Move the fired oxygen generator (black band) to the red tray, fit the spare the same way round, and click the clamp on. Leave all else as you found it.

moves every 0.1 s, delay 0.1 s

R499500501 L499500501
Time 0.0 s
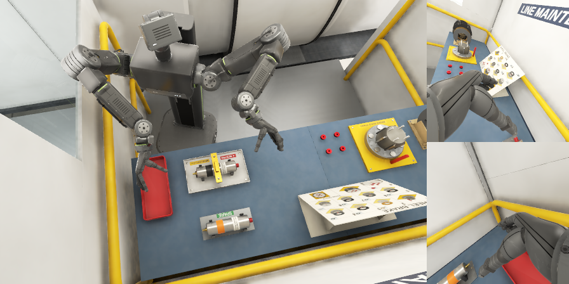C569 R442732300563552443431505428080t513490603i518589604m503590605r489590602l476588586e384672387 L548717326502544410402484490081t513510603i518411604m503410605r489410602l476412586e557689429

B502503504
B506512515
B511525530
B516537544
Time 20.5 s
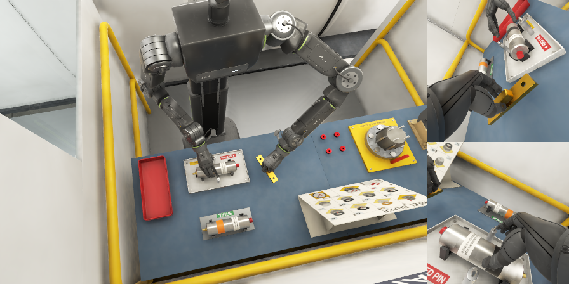C569 R497777326534593489519481404066t513501605i517579607m503579605r490579602l477577591e427735409 L561781326505597477582509557011t511473604i520450605m505448605r492464546l481464542e617692387

Ri501503498 L502508501
Rt500505501i500505499m500499500
Rt500511501i500502500m500497500
Rt501516500i500499500m500495500
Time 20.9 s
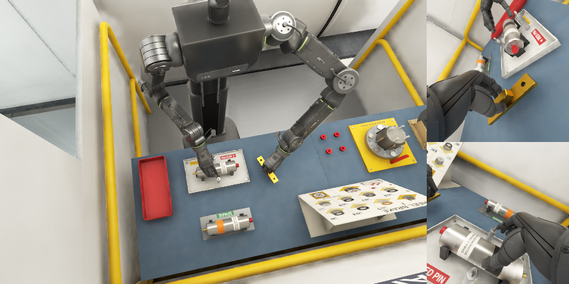C569 R497777326534593489519481404065t513501605i518580607m503579605r490579602l477577591e427735409 L562786326505597477582509557011t511473604i520450605m505448605r492464546l481464542e616694388

hold
Rt500490499i500500499m500503500
Ri500499498
hold
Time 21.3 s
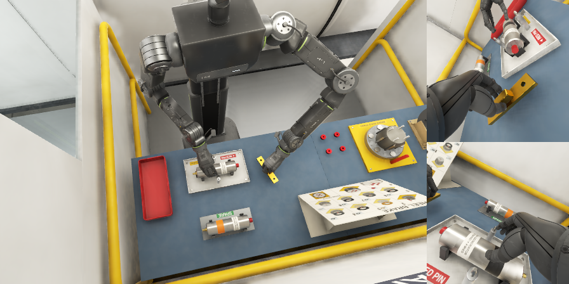C569 R497777326534593489519481404051t513513605i518579607m503575605r490579602l477578591e427735409 L562786326505597477582509557011t511473604i520450605m505448605r492464546l481464542e616694388

Rm500501500
Lt504486495
R499501501
hold
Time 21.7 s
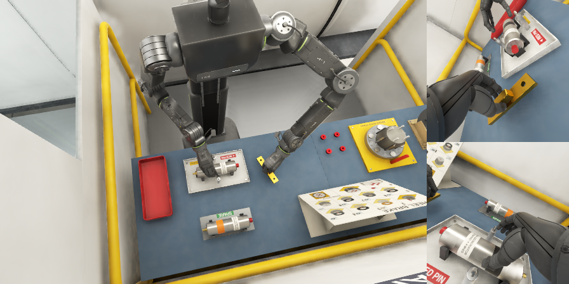C569 R497777326534593489519481404065t513500604i518578605m503579605r490579602l477578591e427735409 L562785326505597477582509557011t512473604i520450605m505449605r492464546l481464542e616694388

hold
hold
R500509501
R500519501500499499500
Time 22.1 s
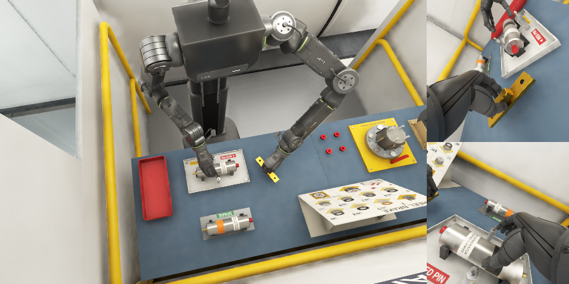C569 R497777326534593489519481404065t513500604i518578605m503579605r490579602l477578591e427734409 L562785326505597477582509557011t513473604i520449605m505449605r492464546l481464542e616694388

R500526501 Lt501487496i498509497m500505498
R500527500
R500524500
R500520501
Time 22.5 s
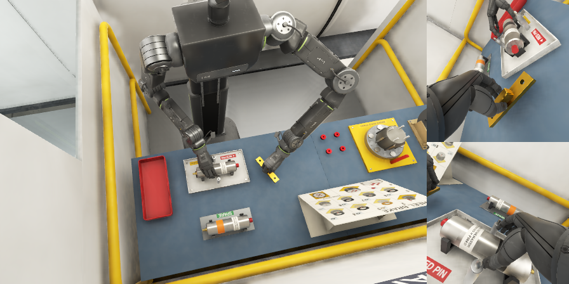C569 R497786326535593489519481404065t513500604i518578605m503579605r490579602l477578591e429735408 L562785326505597477582509557011t513473604i520449605m506449605r492464546l481464542e616694388

R500517501
R499514501
R499509501
R499505501
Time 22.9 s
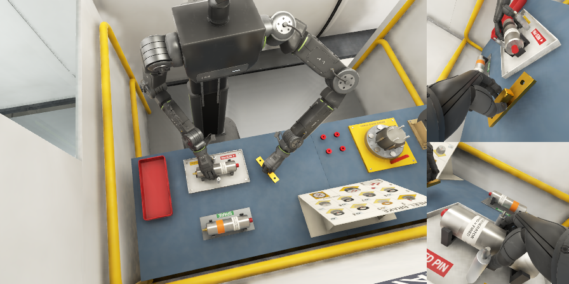C569 R498791326535593489519481404065t513500604i518578605m503579605r490579602l477579590e430736408 L562785326505597477582509557011t513473604i520449605m506449605r492464546l481464542e616694388

hold
hold
hold
Rt500506500i500493500m500494500r500494500l499499501
Rt500512500i500487500m500489500r500489500
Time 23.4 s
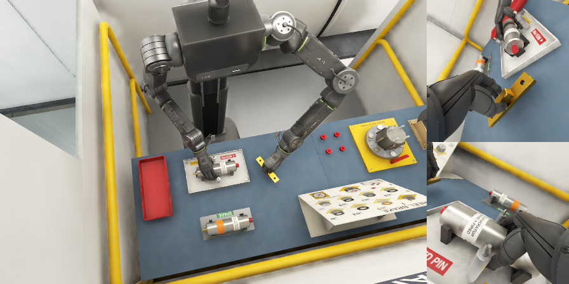C569 R497792326534593489520481404065t513500604i518578605m503578605r490579602l478580590e430736408 L562786326505597477582509557011t513473604i520449605m506449605r492464546l481464542e616694388

Rt500512500i500487500m500488500r500488500l499499500
Rt500511500i500500501m500488500r500488500l499501500
Rt500503500i500497500m500499500r500499500l500495502
Rt501513499i500491500m500498499r500499500l500494502
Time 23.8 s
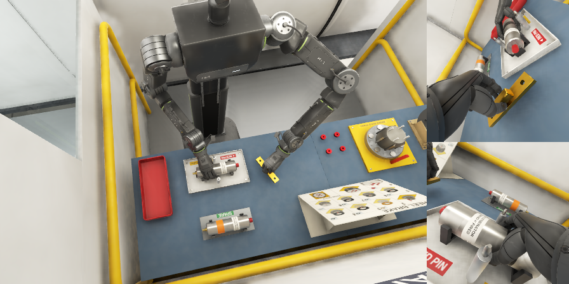C569 R497792326535593489520481404048t513510605i518572606m503569606r489568603l477579590e430736408 L562786326505597477582509557011t513473604i520449605m506449605r492464546l481464542e616694388

Rt501523495i500485498m500495498r500497499l500501500
Rt502527494i499484498m500493498l500497501
R500496502t502527493i499483497m501491498
R500489502i499482497l500495502
R500478502e493498501
